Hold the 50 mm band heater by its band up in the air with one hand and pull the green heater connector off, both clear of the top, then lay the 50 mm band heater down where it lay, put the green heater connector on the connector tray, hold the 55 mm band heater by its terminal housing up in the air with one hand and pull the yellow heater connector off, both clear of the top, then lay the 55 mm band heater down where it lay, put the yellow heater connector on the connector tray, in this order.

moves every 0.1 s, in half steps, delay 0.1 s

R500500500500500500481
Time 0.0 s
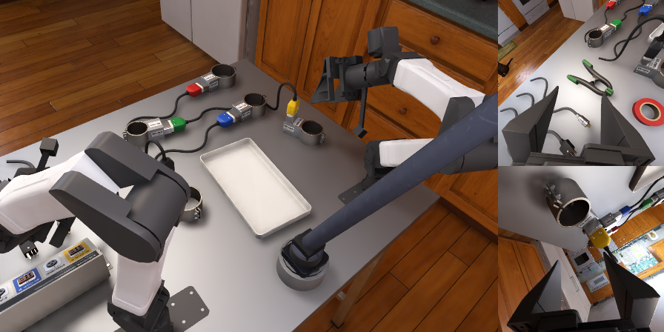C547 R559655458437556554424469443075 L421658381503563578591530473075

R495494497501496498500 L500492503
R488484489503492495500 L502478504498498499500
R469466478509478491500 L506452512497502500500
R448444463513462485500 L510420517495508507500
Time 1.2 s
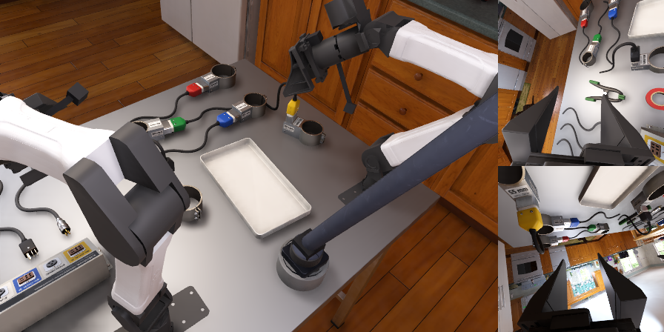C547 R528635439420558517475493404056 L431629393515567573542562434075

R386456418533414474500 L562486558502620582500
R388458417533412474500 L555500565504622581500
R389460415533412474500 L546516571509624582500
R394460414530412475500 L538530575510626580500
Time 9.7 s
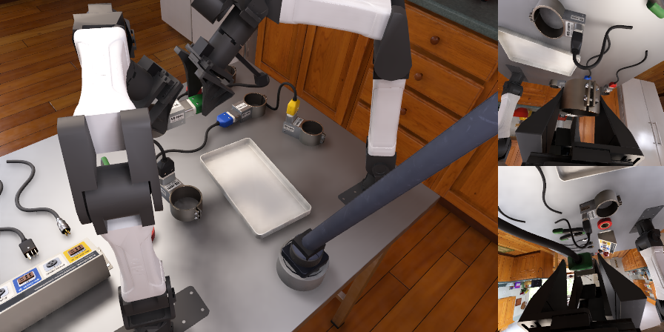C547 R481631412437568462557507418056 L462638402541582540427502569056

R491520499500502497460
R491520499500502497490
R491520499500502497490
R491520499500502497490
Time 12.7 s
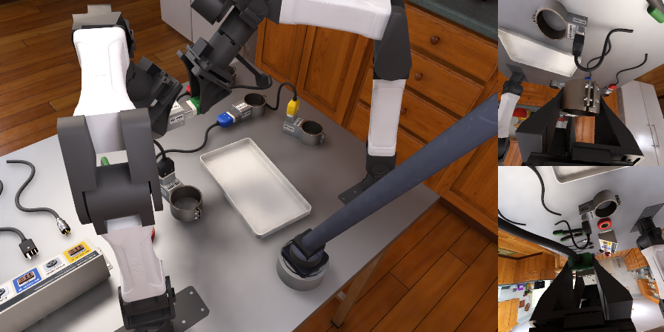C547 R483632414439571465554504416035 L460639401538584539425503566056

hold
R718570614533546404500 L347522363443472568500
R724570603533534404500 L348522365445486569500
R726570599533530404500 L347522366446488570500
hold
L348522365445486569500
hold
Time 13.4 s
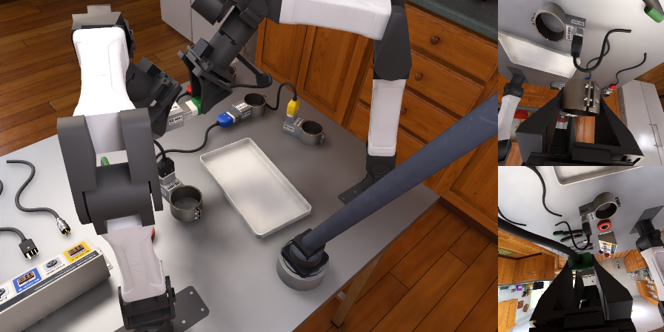C547 R493637420449581472549501413035 L451642395526591532423499564056

hold
R552496502508498481500
R529492501
hold
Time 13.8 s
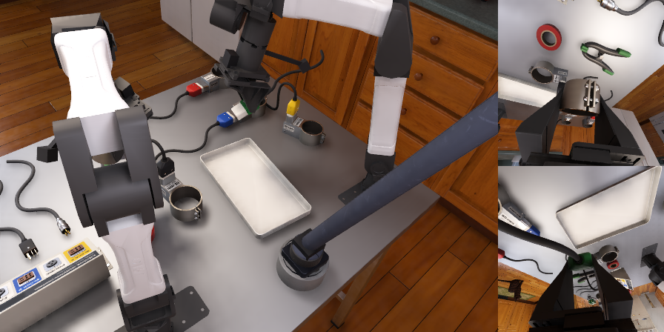C547 R509642426470594481541495409035 L441643385510598519421496562056

hold
hold
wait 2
R499490487500490503500 L494496508503504500500
R486492471497480505500 L486498524506506495500
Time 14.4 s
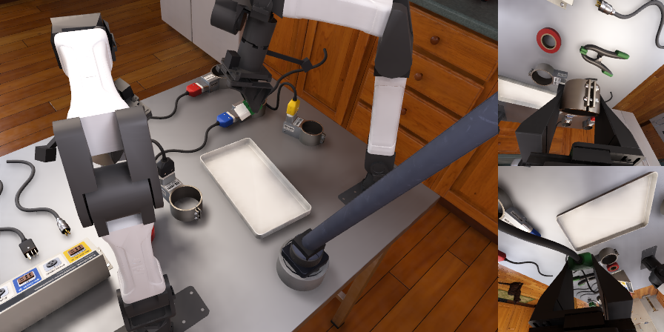C547 R510643426472594481541494409035 L441643385509598518422496562056

R467494445490466510500 L468506556509510487500
R447496419485450514500 L450518589514514480500
R436498399480436522500 L435530625520516478500
R435502386477428526500 L431542647526518477500
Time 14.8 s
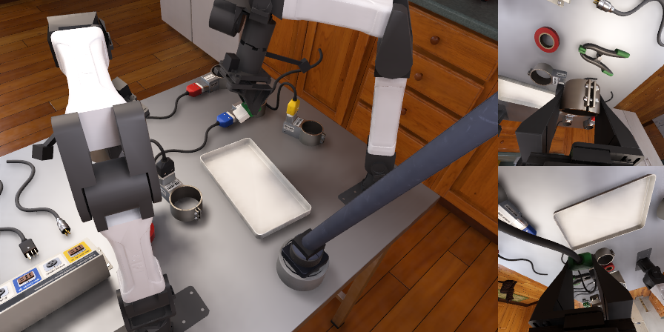C547 R508642421471593477551494414035 L437644389514597518423499563056

R452510381475422532500 L445554659529522476500
R469516381475420536500 L464560667533524477500
R489530383474420538500 L487570669533524477500
R514544385472418539500 L510576668532524476500
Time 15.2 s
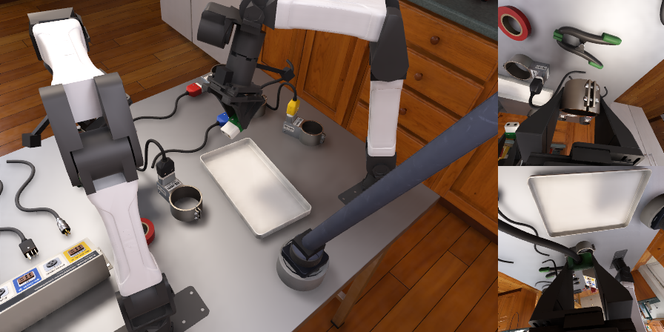C547 R502643409472588462572493431035 L430651404523595522426503567056

R532546391472420544500 L533580662528520473500
R546548396470420550500 L551582660527518472500
R559554405470424550500 L574580659527518472500
R568562413471430548500 L589578652525516471500
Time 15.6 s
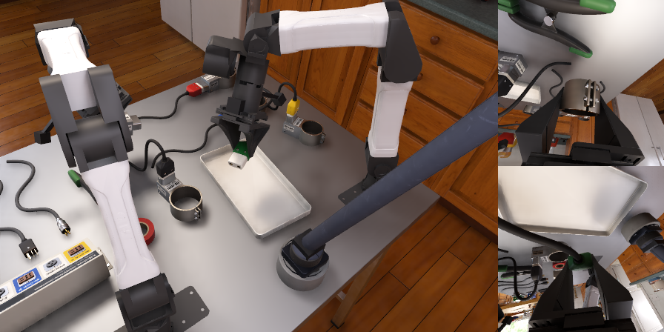C547 R508654395480580444592495460035 L431664424536590526433505574056

R562556429474442540500 L588578632521512473500
R549542444478456536500 L579576607518508478500
R524520458484468530500 L557580572511504484500
L536578542505502489500
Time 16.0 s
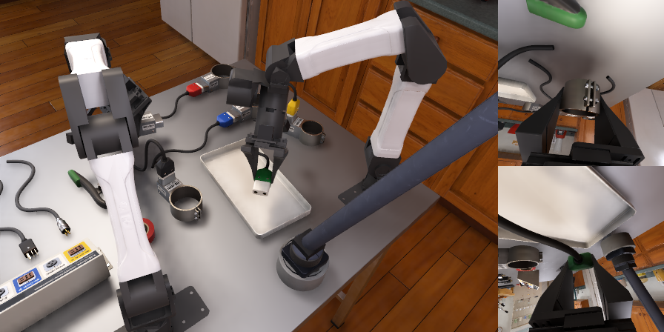C547 R520664387487573433598501483035 L442677438546584528439508579056

R492492480 L518568523502500494500
L509562509499498494519
L507550500
L506536502498500496500
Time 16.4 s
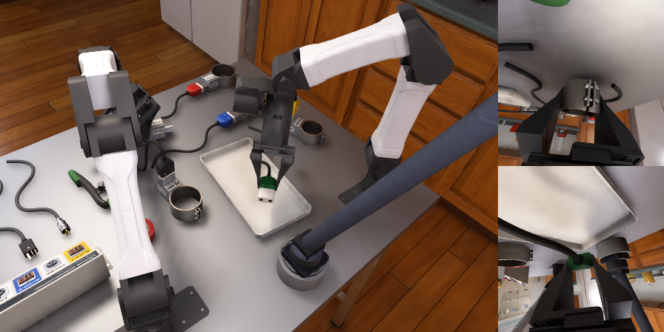C547 R520665385486571431599507488035 L444684441547584528439508579071

hold
L506528502498500496500
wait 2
R498500489494498505500 L503512500500500497500
R498512489 L500492497501500496500
R498532489493500503500 L492462494505502496500
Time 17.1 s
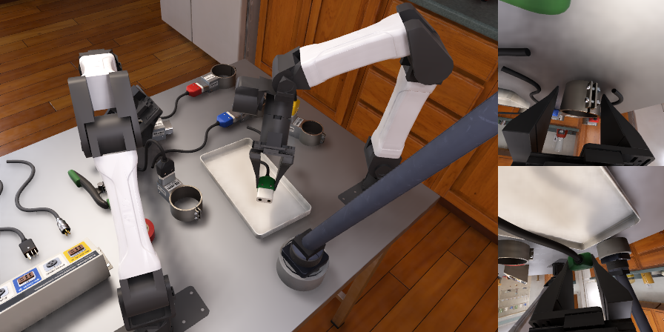C547 R519665385486570430599508489035 L444685441547583528439508579075

R500550490493502500500 L486430492507502497500
R501564491492504497500 L484400489508502499500
R500570493492506494500 L482372487510500500500
R501568496493506493500 L485350490512496504500
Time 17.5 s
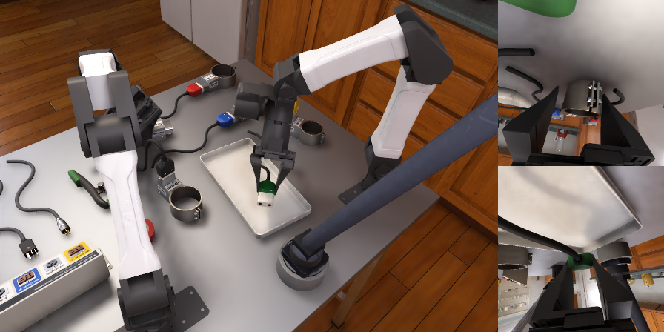C547 R520671385486570430599508488035 L443682440548583527439509579075

R498558496 L494338488513492506500
R497542498495504497500 L504350488510490507500
R495530497496504499520 L508372489507490507500
R497520498 L509406487
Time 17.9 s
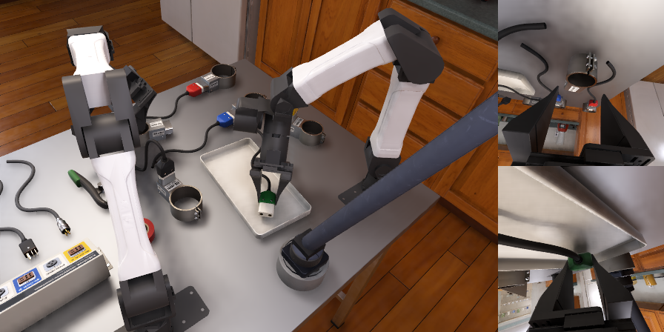C547 R521679385487570430599504486039 L441665441546582533438503578075

L506440487501492506500
hold
hold
hold
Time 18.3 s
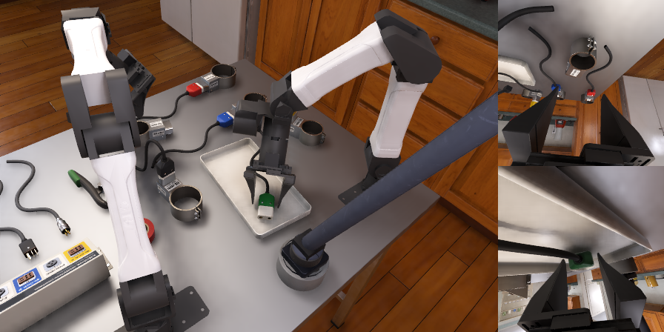C547 R520680385486570430599505486055 L442659440544583535435502576075

hold
hold
R506494499497500498500 L521464498500492493500
R505478503 L535452502500482483500
R505452511497502500500 L560430508497464466500
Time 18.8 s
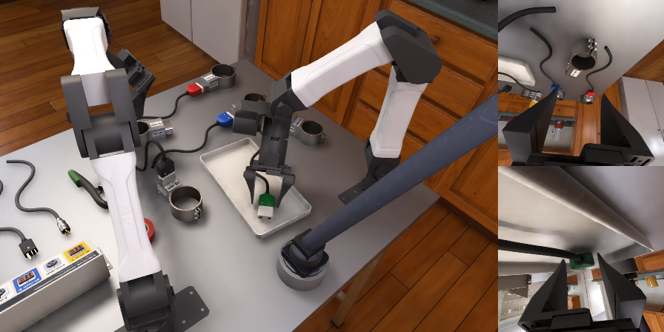C547 R520680385486570430599506486055 L442659440543583535435502576075

R507428522498508503500 L586412516493450451500
R507416542501522506500 L605398517488438438500
R514414564504540508506 L619392515480432430500
R538428585506562499500 L624392511472432424500
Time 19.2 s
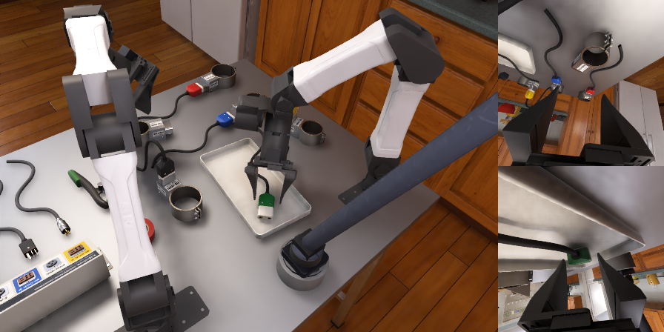C547 R521674388483570431598506482056 L449655440550578538424518562075

R564444604504582491500 L625396509466432420500
R587454617501596484500 L625398507458434417500
R598456625497604481500 L626400505450436414500
R593444626494606488500 L626400505444440412500
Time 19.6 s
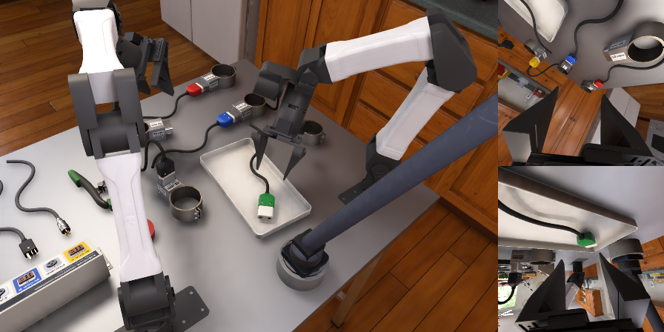C547 R524664399463570439590511458061 L461646441559569542419545539075

R578432625493606495500 L625400502440446412500
R573428622490604503500 L625398502437450412500
R571430623487604508500 L623396503434454413500
R567438625486606512500 L619396500432460416500
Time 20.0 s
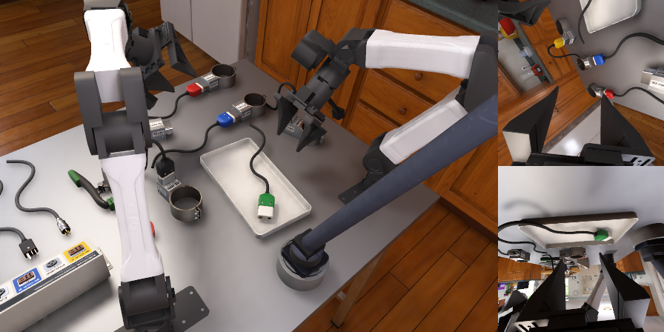C547 R534655418438568462561512422061 L475638441570558543434575506075

R563446627487606518500 L614396501434466420500
R559464622488606521500 L598406500443474431500
R555482617490606525500 L577420498455480446500
R548506606493606527500 L554436496470488462500
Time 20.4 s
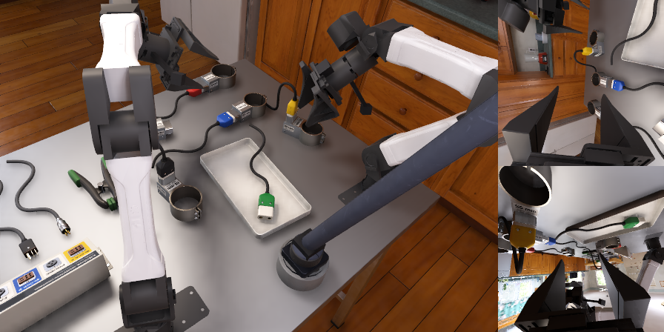C547 R544648435424565494517511402061 L489630441579546540462588473075

R541534595492602529500
R525558579493588524500
R509568567495572521500
R494564554
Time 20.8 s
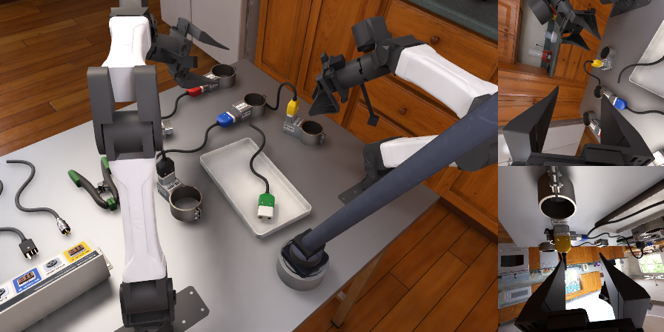C547 R551652447422556527471506405061 L494625441583540538477588458075

R486556541500532510500
R485534531503518507500 L510476492503502495500
R486514524
hold
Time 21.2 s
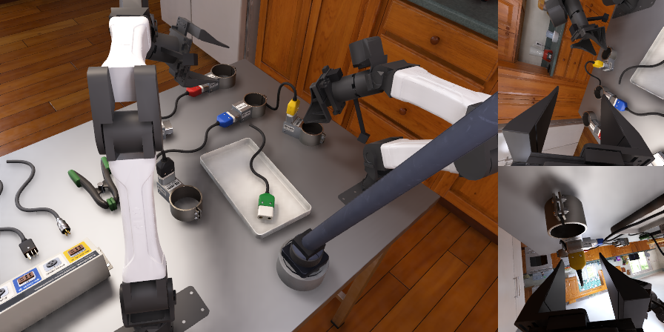C547 R550661450425555537457502410061 L494624442583540538478588458075

hold
R494510515503506502500
R492520519503506502500
R486534524
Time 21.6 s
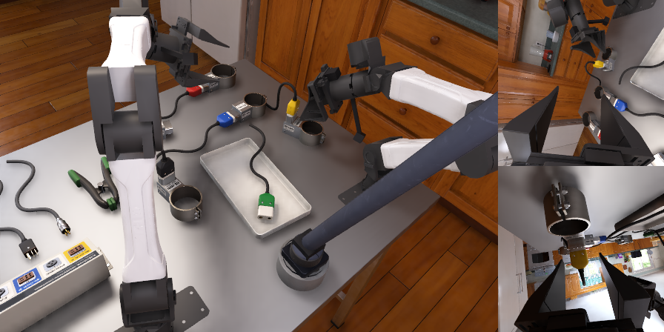C547 R549660452424552539456503410061 L494624442583540538478588457075

R481546528504506501500
R475554529
R472558529
R472552527506506502500
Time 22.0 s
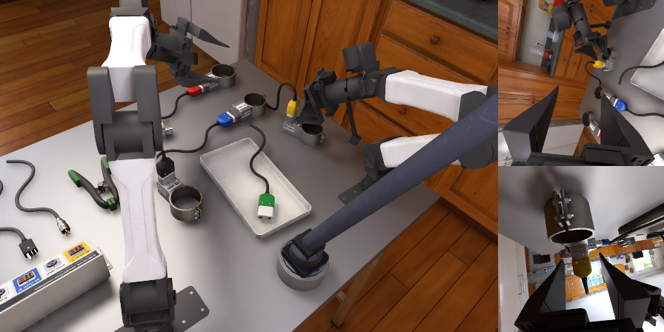C547 R547665453425553539455502411061 L494624442583540538478588457075

R474544526
R480532522505504503500
R485520519
R490512515
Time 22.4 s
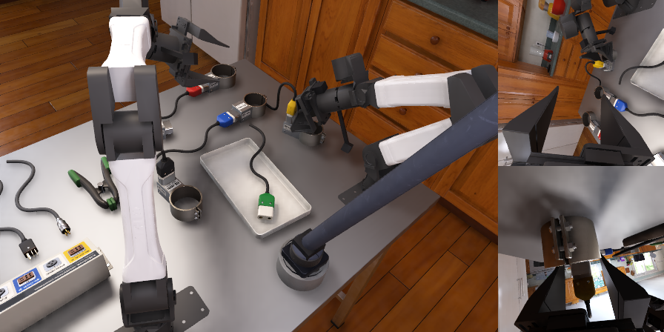C547 R544674455426554539455502411061 L494624442583540538478588457075

hold
hold
R498506503502502501460
R499506502500502500460
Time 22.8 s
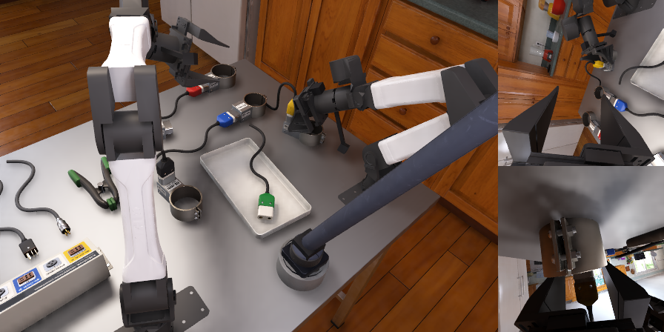C547 R543674456425553540454503411061 L494624442583540538478588457075

R497508500500502500460
R498508499500502500490
R498508499500502500490
R500508500500502500490
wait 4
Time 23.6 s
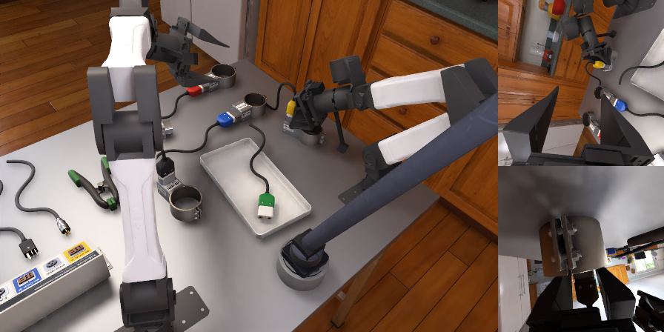C547 R543674457425552541454503411040 L494624442583540538478588457075

R495494504503500502500
R490476508508498506500
R489450509511496508500
R488420514516494509500
R492394519523494509500
R492368529533494509500
R479356534550492508500
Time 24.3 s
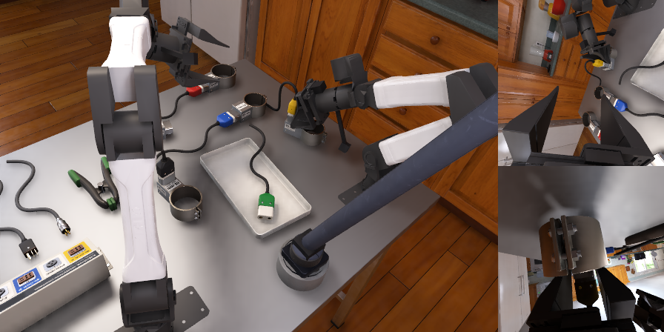C547 R543669457425551542454505411040 L494624442583540538478588457075

R465360532566492507500
R454374524579490506500
R443380519587490505500
R434372525599490508500
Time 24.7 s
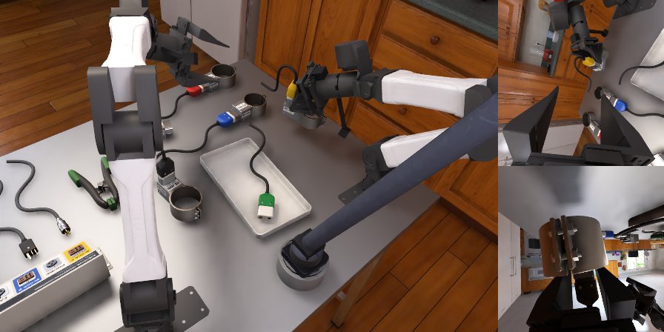C547 R540658457422543545459520411040 L494624442583540538478588457075

R431362532607490511500
R433360533610492514500
R435358530611492516500 L509480491
R434354527611492516500 L510486497501502498500
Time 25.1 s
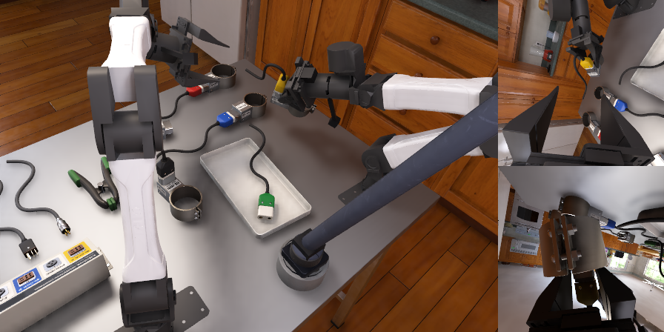C547 R531649457418528550468549419040 L494624442583540538478588457075

R436352521611492519500 L512494504497500498500
R438354515608490520500 L520506514490498498500
R443354509604488522500 L527516524483496500500
R452366506590488521500 L533520530481496499500
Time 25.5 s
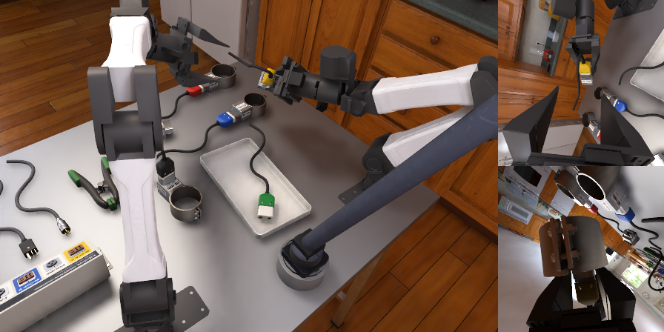C547 R522641458414511549475575439040 L495624442584540538479587456075

R463380501576490521500 L535522534482496502500
L527526528
hold
hold
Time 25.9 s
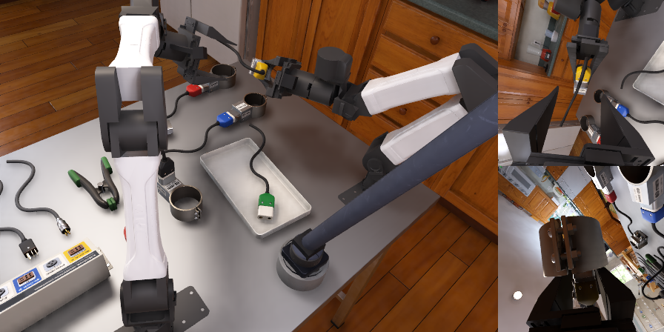C547 R517633459412498547476589460040 L499625445583541536479585452075

R495434494
hold
hold
hold
L512520514496498502500
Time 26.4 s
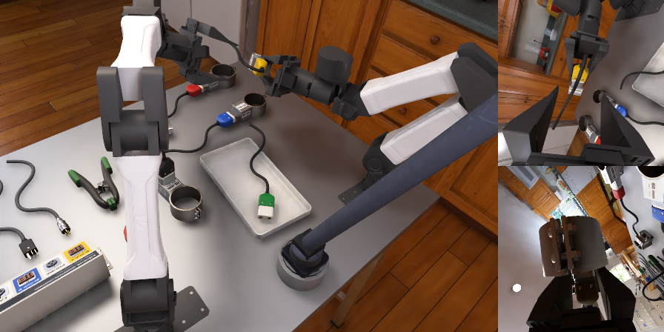C547 R517631459412495546476590463040 L499625445583542537479584450075

L524530524499498502500
L546548535500496503500
L570564546
L584578551499498504500
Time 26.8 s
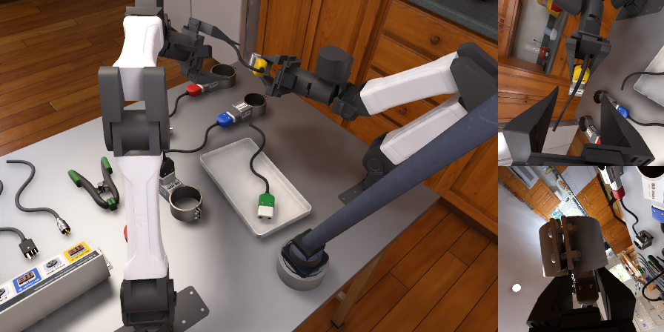C547 R517631459411495546476590463040 L502626447583542537479585451075

L588580549
L573570546
L554558538
hold
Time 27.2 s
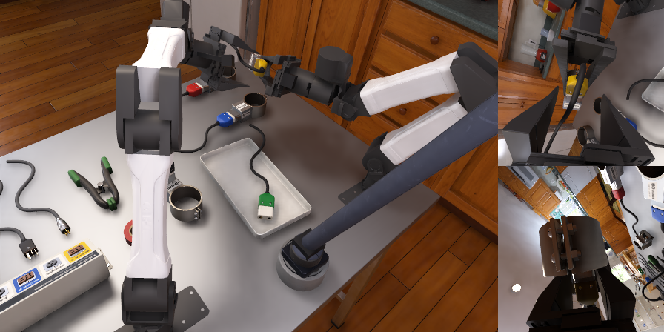C547 R517631459411495546476590463040 L514633451583543536478584451075

L516534523
hold
hold
L508526510493498503500
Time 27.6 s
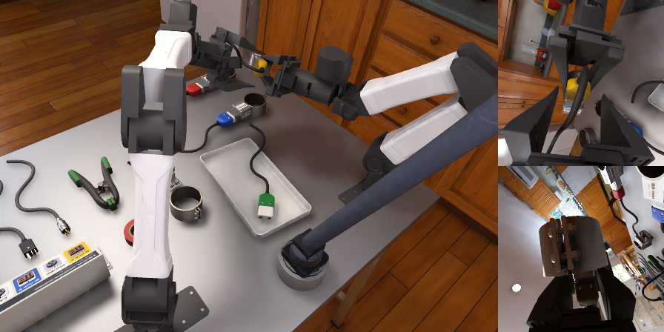C547 R517631459411495546476590463040 L515634453582542538478585452075

L511522508492498501500
L516516509
L519510508
hold
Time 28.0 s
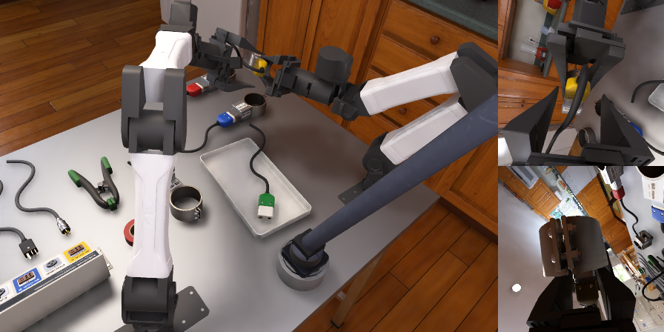C547 R517631459411495546476590463040 L515635453582543538478585451075

hold
L511506505
L508512506494498501460
L507514505494498501460
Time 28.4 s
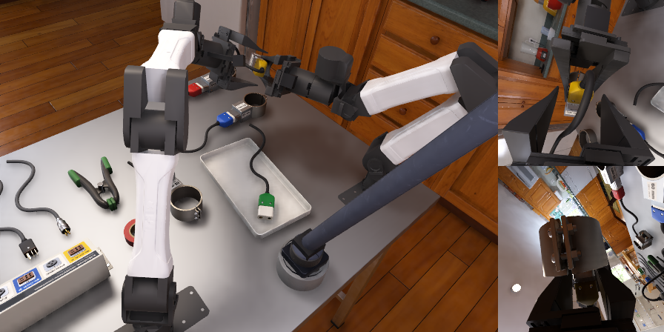C547 R517631459411495546476590463040 L517633453582542538479585452068

L507514505494498501460
L507514505494500501460
L507516505494500501490
L507516505494500501490
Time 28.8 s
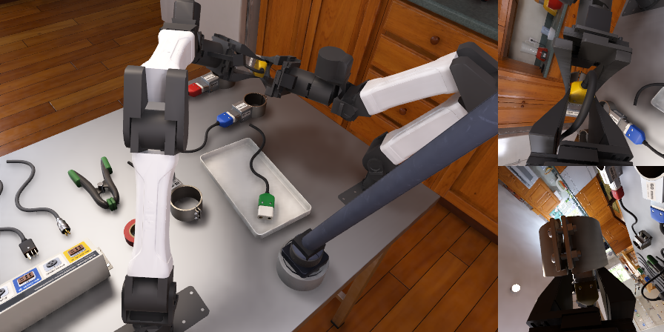C547 R517632459411495546476590463040 L517633453582542538479585452036

L507516505494500501490
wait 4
R548492546511536495500 L528452442474518477500
R598534593504570476500 L547390384457536453500
R637572615499592460500 L557346349451550437500
R658604623492602448500 L563310327456562427500
R652630611477596450500 L565298331495570433500
R638650596463588452500 L565292341530576440500
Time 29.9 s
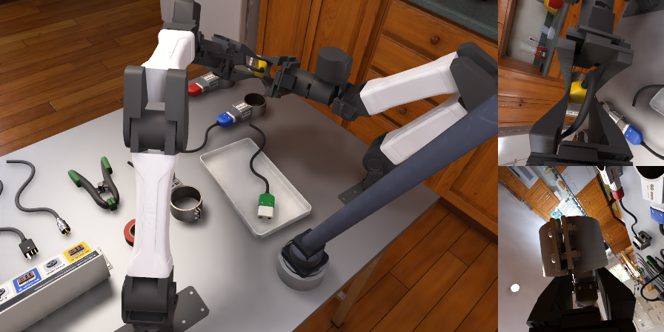C547 R518632461413497548477590464040 L517633452583543536479583449035

R634654591459584454500 L564292345540576443500
R636650592462586454500 L563294344536576442500
R648624606478594451500 L562302338496568436500
R662596618496602446500 L560310330454560429500
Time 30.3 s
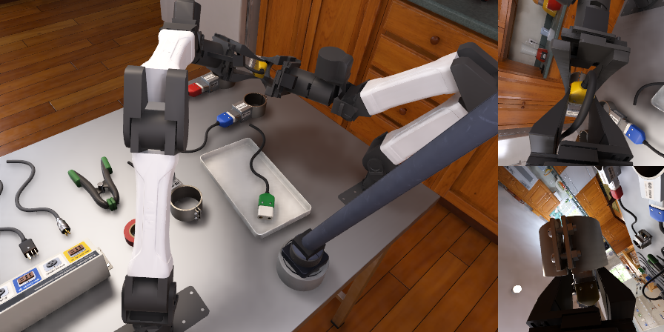C547 R518634461413498549476589461040 L517632452584541536478586454035

R664590622502604445500 L560310330444558427500
R660594620499602446500 L560308330448558427500
R648618606483594451500 L560302337488566433500
R634638594468584455500 L561296347531572441500
